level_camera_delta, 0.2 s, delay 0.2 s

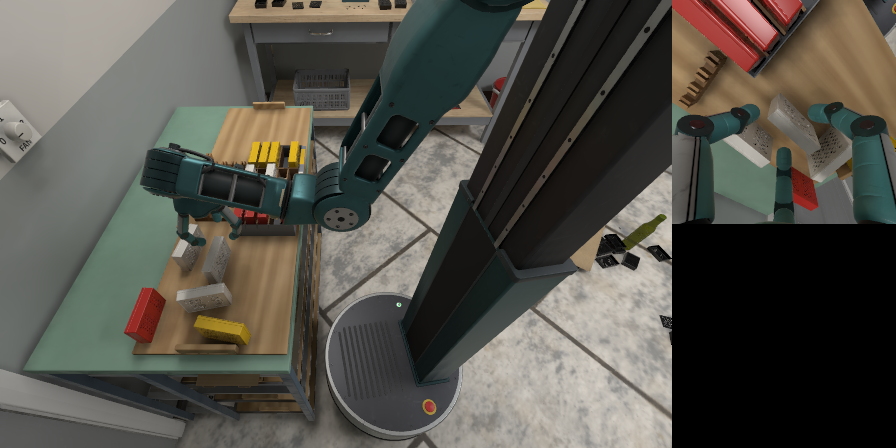R -271 544 414, 0 100 0, 23 0 -97, 59, tips 0 -38 152, 33 19 153, -33 19 153. Base. Camera 1505, -1 78 62, 100 1 0

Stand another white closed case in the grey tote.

R481516466500474500500t500500500i500500500m500500500
